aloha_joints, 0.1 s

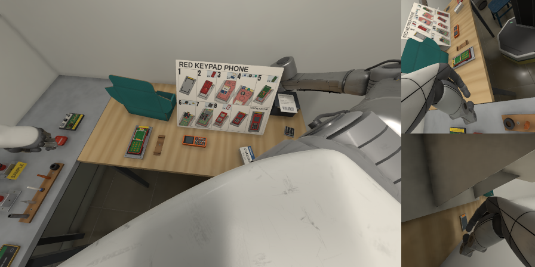R joints 10 81 -45 81 -23 36 30, 549 -524 846, 58 -5 -81, 12 99 2, 0, tips 18 39 122, 19 62 124, 7 47 80, -11 43 71. L joints 61 83 -71 119 99 -51 -62, 563 337 958, 29 19 -94, 16 96 24, 2, tips 17 -37 122, 19 -64 124, 7 -47 81, -11 -43 71. Torso joints 760. Base. Head -29 60. Camera 113 -33 1442, 43 -24 -87, -48 -87 0
[1.060, 1.440, -1.238, 2.072, 1.737, -0.893, -1.074, 0.02, 0.017, -0.037, 0.122, 0.019, -0.064, 0.124, 0.007, -0.047, 0.081, -0.011, -0.043, 0.071, 0.168, 1.407, -0.791, 1.418, -0.403, 0.625, 0.525, 0.00, 0.018, 0.039, 0.122, 0.019, 0.062, 0.124, 0.007, 0.047, 0.080, -0.011, 0.043, 0.071, 0.760, 0.000, 0.000, 0.000, -0.506, 1.049]

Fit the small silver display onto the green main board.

[1.060, 1.440, -1.238, 2.072, 1.737, -0.893, -1.074, 0.02, 0.018, -0.038, 0.122, 0.019, -0.064, 0.124, 0.007, -0.047, 0.081, -0.011, -0.043, 0.071, 0.205, 1.378, -0.806, 1.415, -0.448, 0.620, 0.490, 0.00, 0.018, 0.039, 0.122, 0.019, 0.062, 0.123, 0.007, 0.047, 0.081, -0.011, 0.043, 0.072, 0.760, 0.000, 0.000, 0.000, -0.506, 1.048]
